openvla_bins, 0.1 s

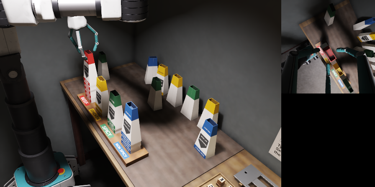R -259 -196 1156, 10 70 71, 89 26 -38, 68, tips 0 -40 200, 35 20 199, -35 20 199. Base. Camera 1616, 3 -82 -58

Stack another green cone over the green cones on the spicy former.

129 116 122 128 128 128 100 128 128 128 128 128 128 128 128 128 128 128 128
